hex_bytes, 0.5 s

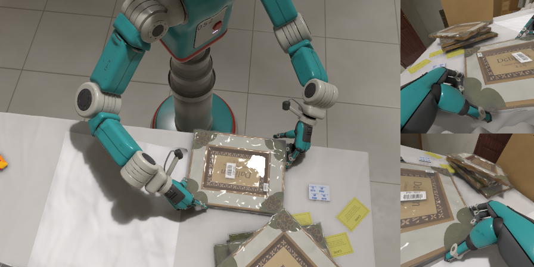R -12 837 208, 45 85 28, 55 -1 -84, 51, tips 5 -12 79, 9 70 82, 4 29 49, -7 26 44, -14 26 40. L 193 837 312, -62 77 -16, -23 2 97, 49, tips 10 8 81, 7 -71 81, 4 -29 50, -7 -26 44, -14 -25 40. Camera 849, 0 92 39, 100 0 0

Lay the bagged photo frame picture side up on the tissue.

84580B7A58008008006A983A8368138008008008008008008008008008008008008518057B480080080045680080080081E816806800800800800800800800800800
